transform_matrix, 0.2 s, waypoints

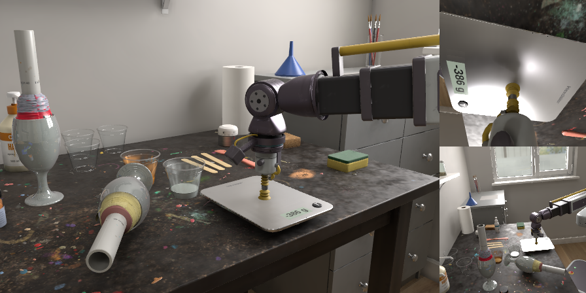R 285 530 28, 0 0 -100, 36 93 0, 0. Camera -441 509 328, 95 14 -27, 15 -99 0
matrix: -0.935 0.356 0.000 0.285 0.356 0.935 0.000 0.530 0.000 0.000 -1.000 0.028; gripper: 0.000

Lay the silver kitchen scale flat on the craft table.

matrix: -0.935 0.355 0.004 0.282 0.355 0.935 0.002 0.532 -0.003 0.003 -1.000 0.020
